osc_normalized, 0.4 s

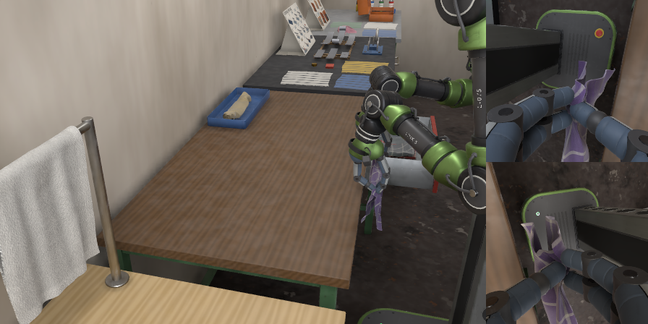R 224 -146 940, -34 0 -94, -94 5 34, 0, tips 0 -10 145, 12 3 146, -12 3 147. L 223 58 939, -34 0 -94, 94 0 -34, 0, tips 0 11 144, 12 -2 146, -12 -2 145. Base. Camera 224 1233 1585, 28 -85 -45, -96 -30 -3

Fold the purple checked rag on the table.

[0.051, 0.000, -0.095, -0.002, 0.005, 0.000, 0.99, 0.000, 0.000, 0.000, 0.000, 0.000, 0.000, 0.000, 0.000, 0.000, 0.049, -0.002, -0.096, 0.000, 0.000, 0.000, 1.00, 0.000, 0.000, 0.000, 0.000, 0.000, 0.000, 0.000, 0.000, 0.000, 0.000, 0.000, 0.000]
